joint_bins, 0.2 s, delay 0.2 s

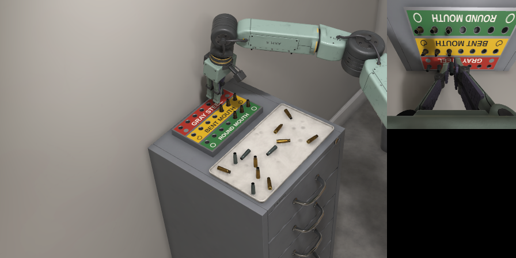R joints 41 98 -83 76 -91 89 -145, 877 -27 870, 21 1 -98, 0 100 1, 10. Torso joints 578. Base. Camera -60 950 1998, 54 -50 -68, -74 -66 -10

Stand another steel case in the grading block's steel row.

127 126 126 125 127 126 127 15 128 128 128 128
